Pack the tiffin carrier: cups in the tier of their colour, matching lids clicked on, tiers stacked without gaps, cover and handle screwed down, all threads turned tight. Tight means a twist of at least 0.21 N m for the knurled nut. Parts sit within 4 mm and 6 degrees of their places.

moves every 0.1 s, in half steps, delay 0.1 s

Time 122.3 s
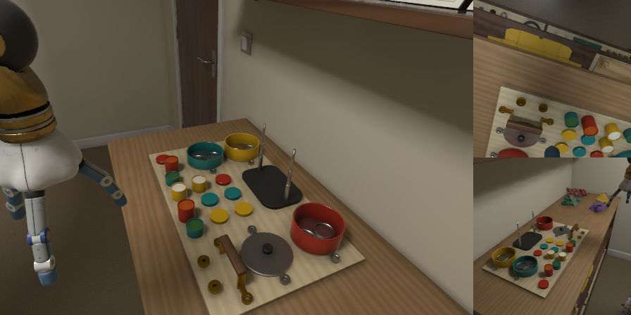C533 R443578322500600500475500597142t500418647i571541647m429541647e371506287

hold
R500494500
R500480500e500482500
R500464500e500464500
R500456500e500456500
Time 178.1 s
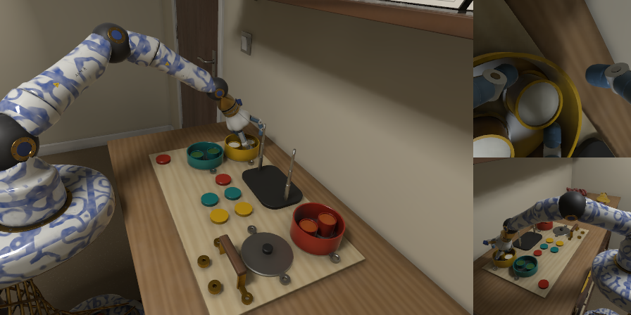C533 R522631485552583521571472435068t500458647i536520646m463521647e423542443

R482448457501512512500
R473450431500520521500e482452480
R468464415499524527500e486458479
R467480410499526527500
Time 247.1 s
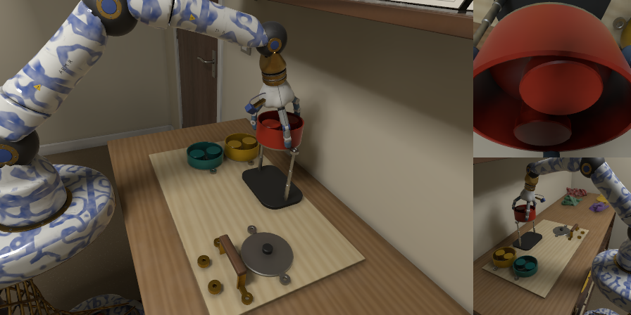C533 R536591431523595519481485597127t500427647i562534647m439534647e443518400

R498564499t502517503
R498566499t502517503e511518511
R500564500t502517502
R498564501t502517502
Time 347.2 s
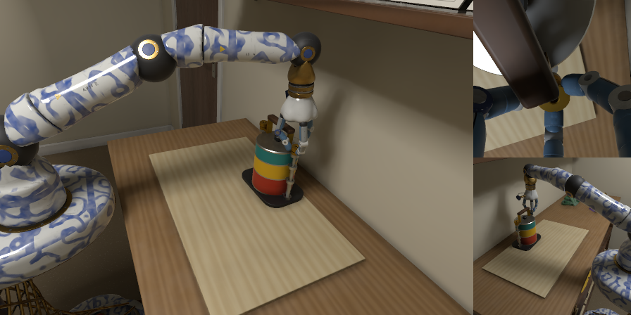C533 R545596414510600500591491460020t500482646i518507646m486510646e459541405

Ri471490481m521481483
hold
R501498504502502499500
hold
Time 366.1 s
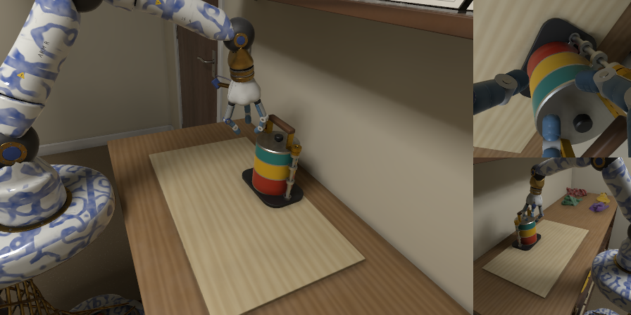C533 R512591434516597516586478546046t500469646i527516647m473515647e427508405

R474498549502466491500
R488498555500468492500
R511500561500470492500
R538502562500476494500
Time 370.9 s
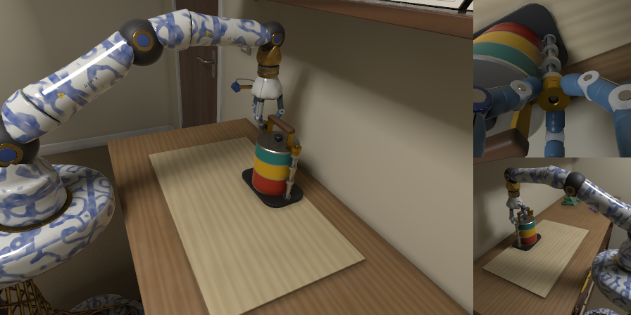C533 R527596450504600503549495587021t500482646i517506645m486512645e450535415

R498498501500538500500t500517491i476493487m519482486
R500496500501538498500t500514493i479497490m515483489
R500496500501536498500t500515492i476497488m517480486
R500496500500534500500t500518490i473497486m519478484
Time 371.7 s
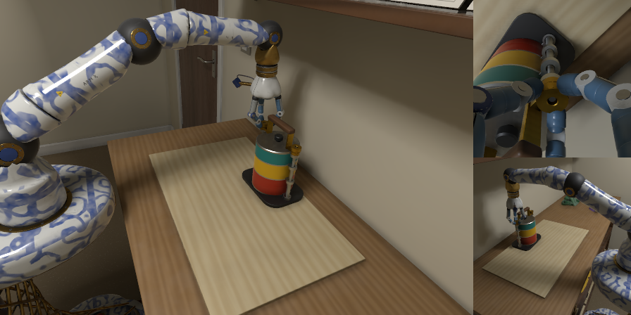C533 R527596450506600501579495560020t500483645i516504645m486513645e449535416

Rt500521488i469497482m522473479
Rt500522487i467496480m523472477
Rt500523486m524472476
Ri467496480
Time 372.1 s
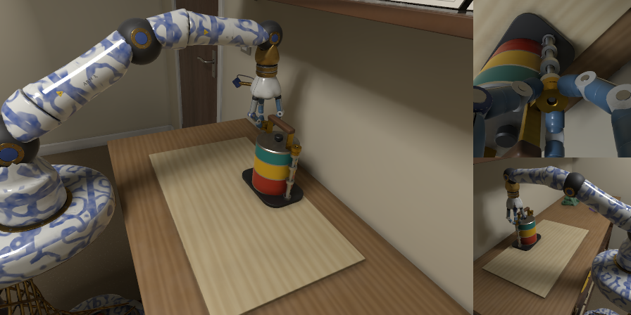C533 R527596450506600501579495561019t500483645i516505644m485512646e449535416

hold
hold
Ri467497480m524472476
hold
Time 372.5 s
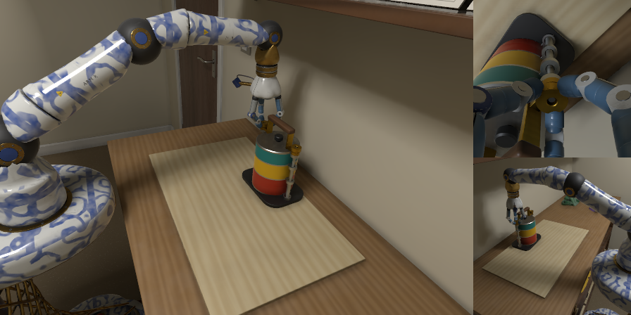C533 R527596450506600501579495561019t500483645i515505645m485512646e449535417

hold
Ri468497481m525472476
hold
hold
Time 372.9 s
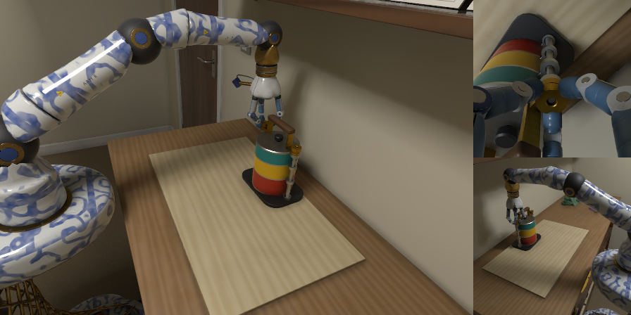C533 R527596450506600501579495561019t500483645i514507645m483510646e449535417

R499500498500500500500
hold
R501498498
hold
Rt500514493i483494490m519483487
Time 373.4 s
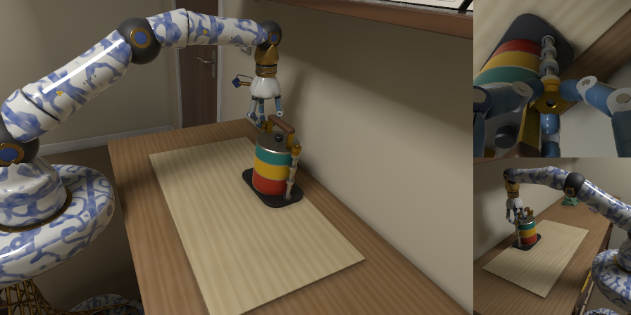C533 R527596451506600501579494561021t500482645i514508645m481509646e449535417

Rt500502499i497500499m504497499
Rt500499500i500501500m500501500
Rt500499500i501502500m499501500
Rt500499499m498500499
Rt500498499i501502499m498500499
Rt500497499i501502499m497501500
Rm499501500
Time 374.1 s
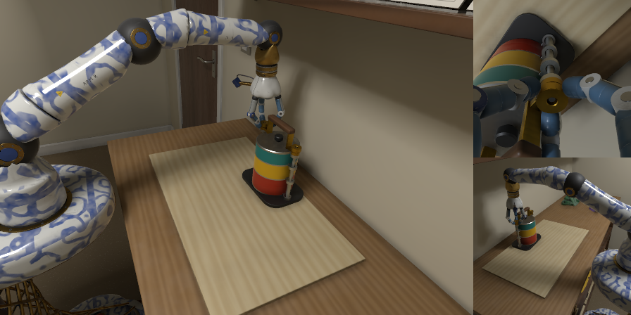C533 R527596450506600501579495561026t500479645i517510645m479510646e449535416

R500500500500490500500t500499500
R499498498500462500500
R501498498499440502500t500500501i502501501
R501498498499432502500t500498501i503501501m500501500
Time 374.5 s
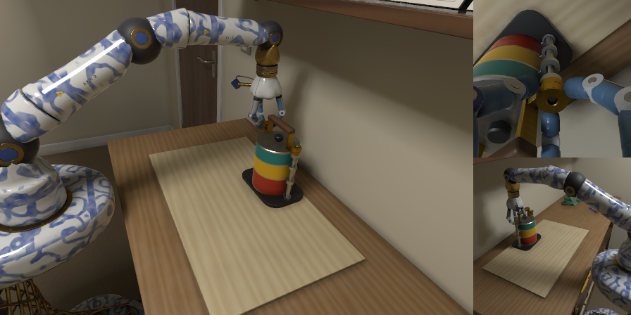C533 R527596450506600502566495575029t500478645i517511644m478511646e449535416

R502500499500430500500t500498501i503501501
R500498500502430499500t500498501i503501501m500501501
R498498499500440500500t500498501i503501501m500501501
R499500498500468500500
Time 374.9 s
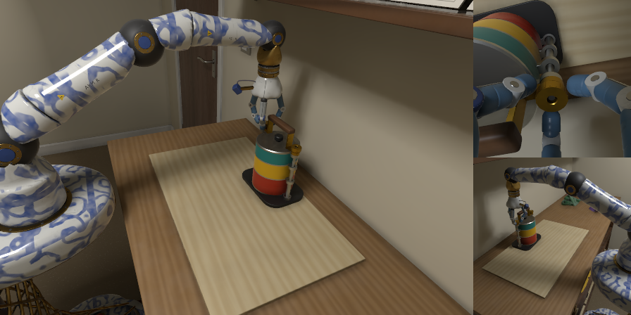C533 R527596450504600504520495598033t500476646i520512646m478512646e451535413

hold
hold
Rt500501501i500500501m502499500
R501498502500502500500t500507501i495497501m507496500
Rt500512500i490494500m511494500
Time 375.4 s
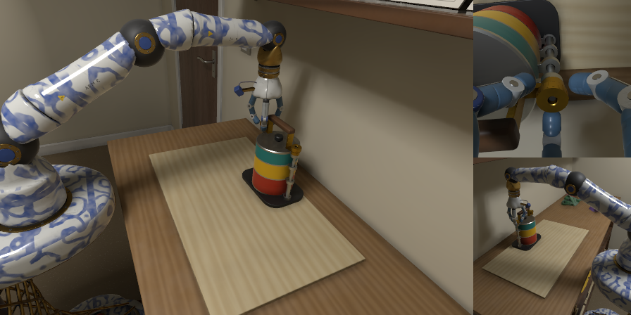C533 R527596450503600504512495599034t500475647i522513647m478512647e451535413

R500500500500504500500t500509500i492495500m508496500
R500500500500516500500t500507496i492495495m508496495
R501502502500530500500t500514491i483490488m518489487
R501502502500536500500t500519488i477487484m524485482
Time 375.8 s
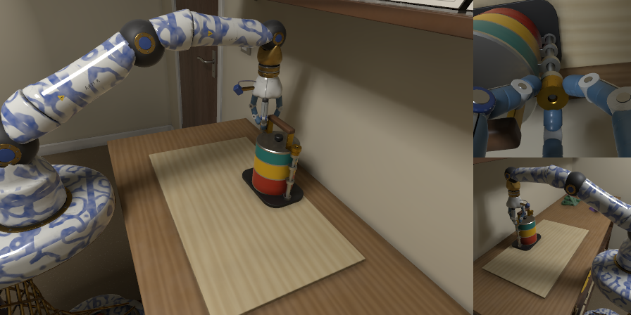C533 R527596450504600504521495598022t500481647i517509647m484510647e451535413

R498498501500536500500t500515492i481492490m517487489
R498498501500536500500i481495490
R498498501500538500500t500516492i477494488m518484487
R498498501500538500500t500518490i474494486m519481485
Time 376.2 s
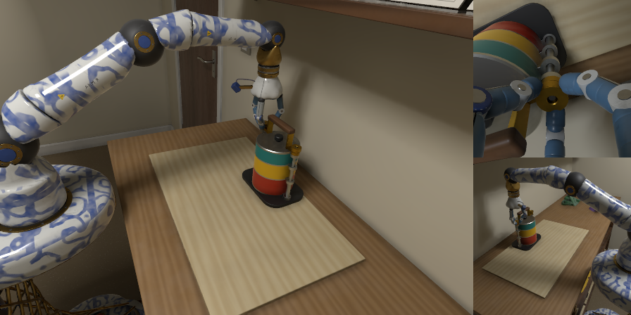C533 R527596450504600503547495588021t500482646i518505645m487512646e451535414

R498498501502536499500t500520489i471494483m521478482
R500498500502536499500i471495484m521477482
R500496500500536500500i471496484
R500496500500522500500m520476482
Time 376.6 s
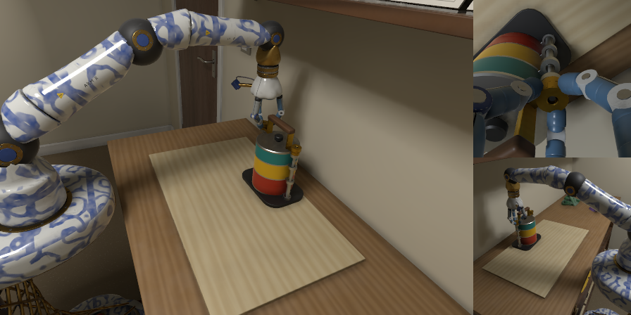C533 R527596450505600502569495572020t500482645i518505645m487513646e450535415

R500498500500508500500
Ri470498484m520475482
hold
Rm520474481
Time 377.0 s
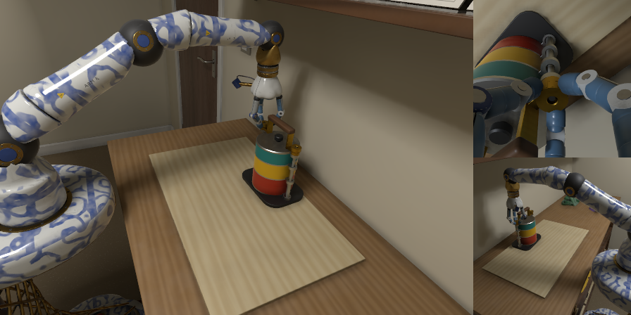C533 R527596450505600502573495568020t500482645i517505645m486512646e450536415

Ri470499483m519474481
R500496500
hold
R499496498t501520489i470499484m520474481
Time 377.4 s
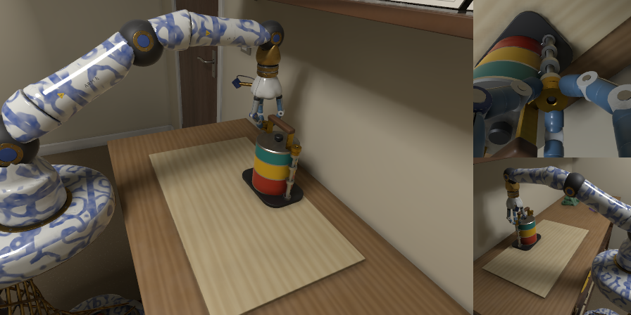C533 R527596450505600502573495568020t500482645i516506645m485511646e450536415

hold
hold
hold
Rt501520489i471499484
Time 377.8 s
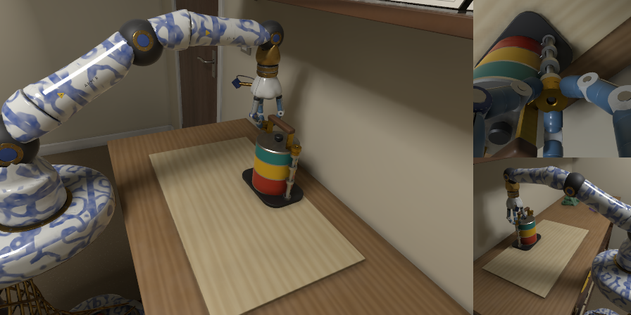C533 R527596450505600502573495568020t500482645i516507645m484510646e450536415

hold
Rt501520489i471500484m520473480
hold
hold
Rt500510495i486497493m513488491
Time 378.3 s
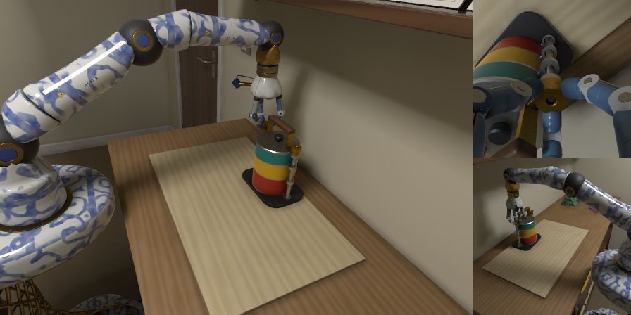C533 R527596450505600502573495568020t500482645i515509645m483510646e450536415

Rt500501500i501499500m501501500
Rt500499500m500501500
Rt500498500i501501500m499500500
Ri500502500m498500500
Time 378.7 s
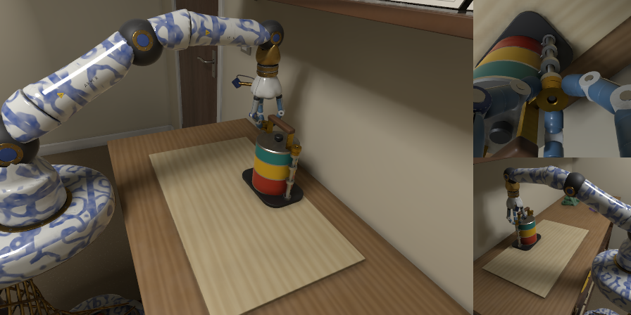C533 R527596450505600502573495568024t500481646i518508646m483512646e450535415

Rt500498500i501502500m498500500
Rt500497500i501502499m497501500
Ri501502499
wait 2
R500500500500486500500t500499500i501501501m499500500
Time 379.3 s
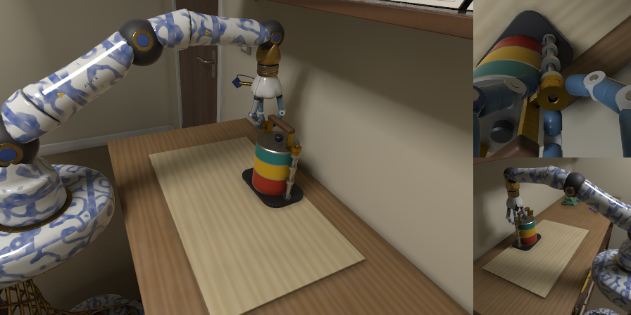C533 R527596450505600502574495568030t500477646i520511645m480513646e450535415

R500500500500462500500t500498500i502501501m498500500
R500498500500444500500i502501501
R500498500500438500500t500498501
R500500500500440500500i501501501
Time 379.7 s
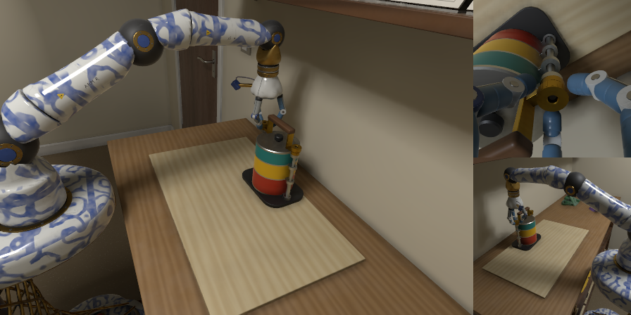C533 R527596450505600503555495584034t500475646i521512646m478513646e451535414

R499500498500440500500
R500500500500454500500
R500498500500478500500
hold
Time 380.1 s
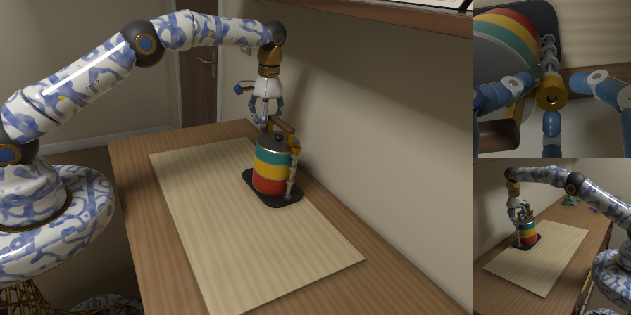C533 R527596450503600504515495599036t500474647i522513647m478513646e452536412

hold
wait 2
R500502500
hold
R498500501
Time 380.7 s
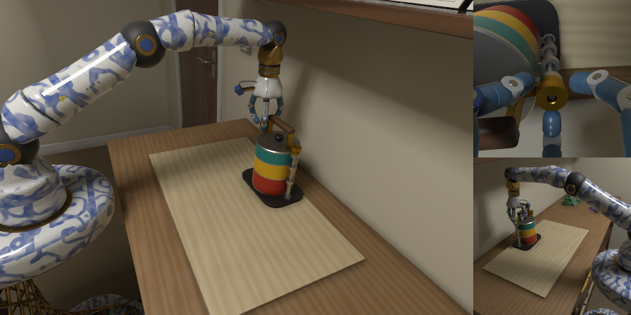C533 R527596450503600504513495599036t500474647i522513647m478513646e452536412

hold
hold
hold
R502500499t500506500i495497500m505498500
R501500498t500512500i490494500m509495500
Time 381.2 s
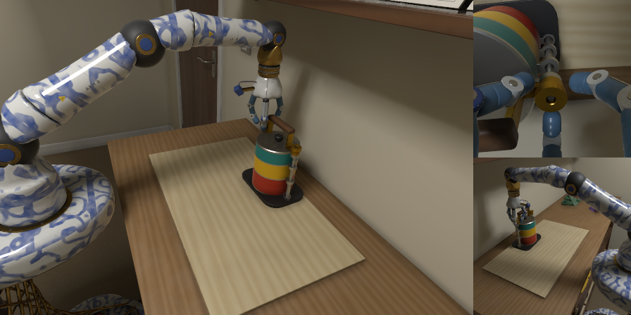C533 R527596450503600504513495599036t500474647i522513647m478513646e452535412

Rt500512500i489494500m510494500
R500500500500502500500t500504498i495498498m504498498
R500500500500514500500t500510494i486492491m513492492
R500502500500528500500t500518489i476486483m523486484
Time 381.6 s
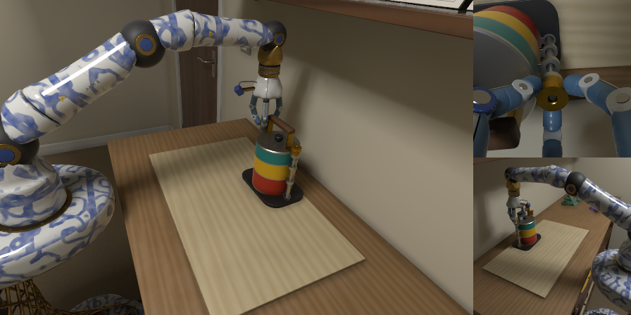C533 R527596450503600504514495599023t500481648i517510648m483510648e452536412

R500498500500536500500t500520489i475486483m524485484
R500498500500538500500t500515492i481490488m517487489e493502512
R498498501500538500500t500517491i477489486m518484487
R498496501500536500500t500519490i473490484m518481486
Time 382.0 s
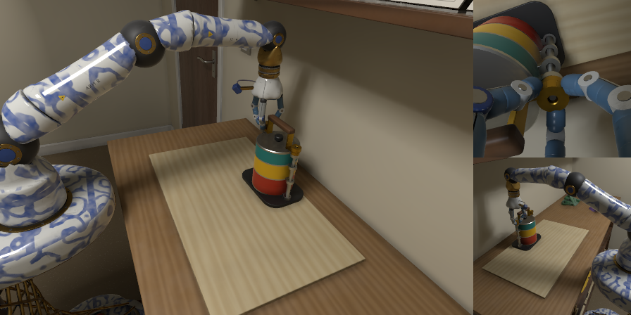C533 R527596450504600504537495593021t500482646i518507646m487512645e451536414

R498496501500536500500t500521488i470490481m520479483
R496498501500538500500i469491481
R497498503502538499500i468492481m519481484
R497496503502536499500i467493481m518481485
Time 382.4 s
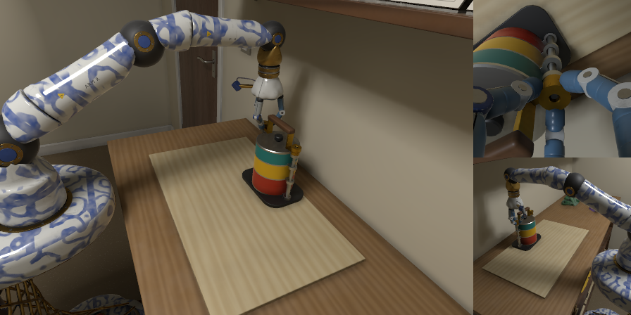C533 R528596449505600502561495579020t500483646i520505646m487511645e450536415

R497496503500522500500
Ri466495481m518480485
R499496502499502498500
Ri467496481m519478484
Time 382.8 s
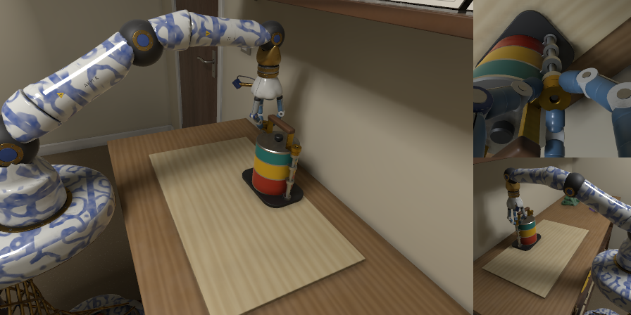C533 R527596450505600502573495568020t500483646i519504646m487511645e450536416

hold
Rt501520489i469497482m522477482
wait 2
Rt501520489i468498482m521477482
R502498499
Rt501520489i468499482m521476482
hold
Rt501520489i467500482m520476482
hold
Rt501515492i474497486m519484487
Rt500505498i492499497m506493497
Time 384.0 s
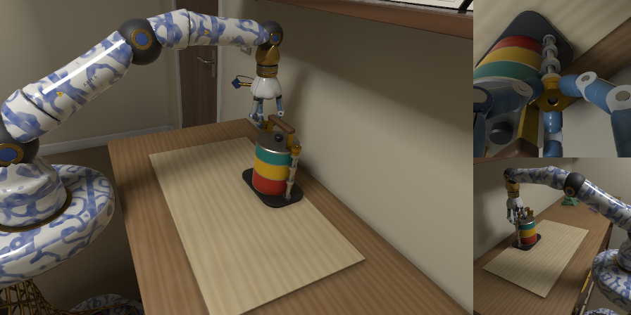C533 R527596450506600502573495568021t500482646i517505646m484511646e449535416

Rt500499500i501499500m501500500
Rt500499500i501500500m499500500
Rt500499500i501501500m498501500
Rt500499499i501502499
Rt500496500i503505500m496502500
Rt500494500i504507500m496501500
hold
Ri501503500
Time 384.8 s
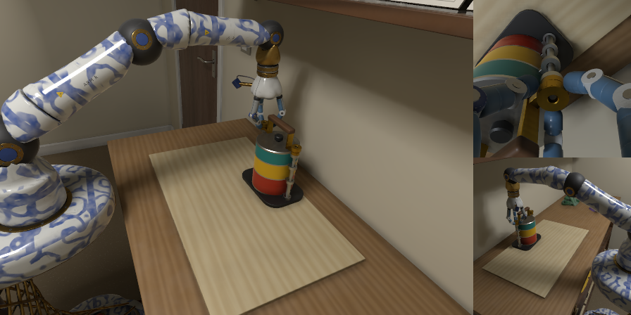C533 R527596450506600502573495568031t500477646i521509646m480513646e450535416

R500500500500496500500m499500500
R500498500501474502500i499501500
R500498500501452502500
R500500500500442500500
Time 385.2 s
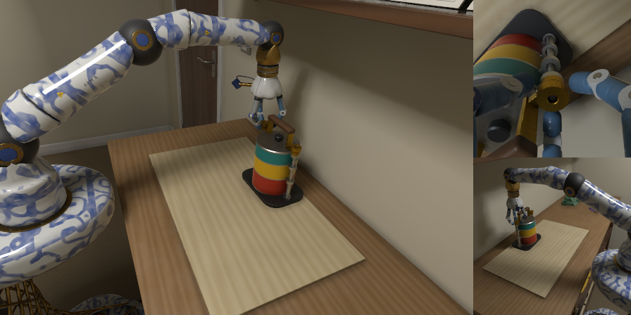C533 R527596450505600502567495574036t500474646i523512646m478513646e450536415

R498500501500438500500
R499500498500440500500
R501500498500444500500
R500498500500466500500
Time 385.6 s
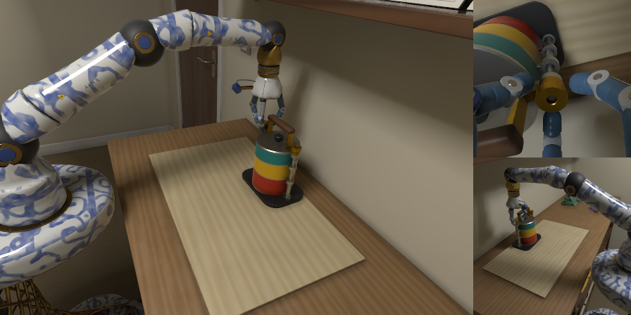C533 R527596450504600504528495596036t500474646i522513646m478513646e451535413

R498498501500488500500
hold
R500500500
Rt500501500i499499500m502499500
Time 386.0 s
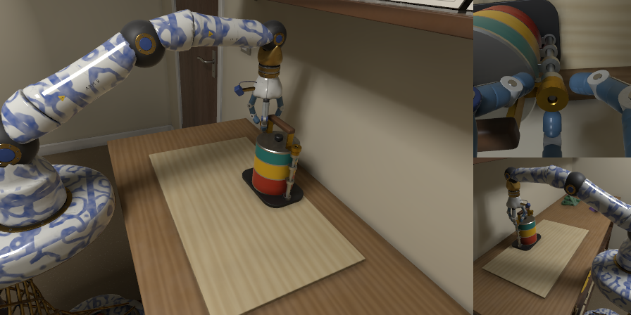C533 R527596450503600504513495599036t500474646i522513646m478513646e452536413

Rt500507500i494496500m506496500
Rt500511500i491494500m510494500
R500500500500502500500t500511500i490494500m509494500
R500500500500504500500t500500499i498499499m503499499
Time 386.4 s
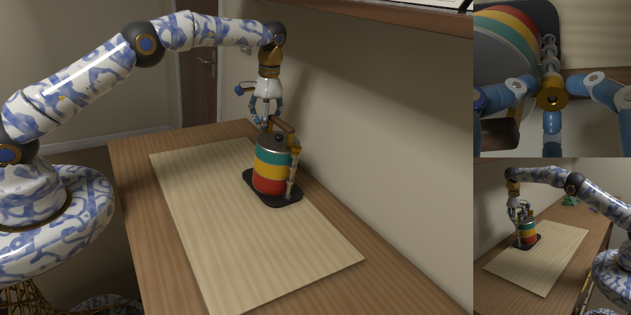C533 R527596450503600504513495599025t500480646i518510646m482510647e452536413

R500502500500516500500t500508495i487493492m513493492
R500502500500530500500t500516490i478488484m523487483
R500500500500536500500t500520489i473486482m526484481
R498498499500536500500m524484482
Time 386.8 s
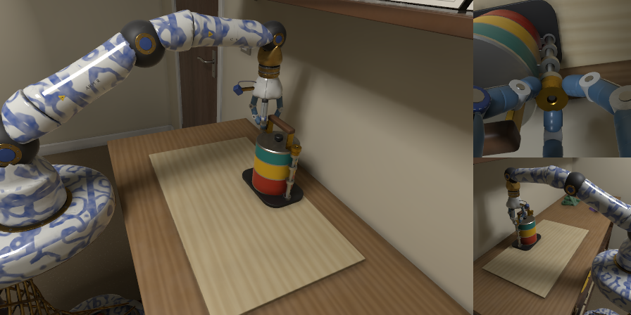C533 R527596450504600504525495597021t500481645i517508646m485510646e451536413

R498498499500536500500i474488483m522482483
R498498501500536500500i473489483
R498496501500538500500i472490483m520479484
R498496501502538499500i471492483m518478484
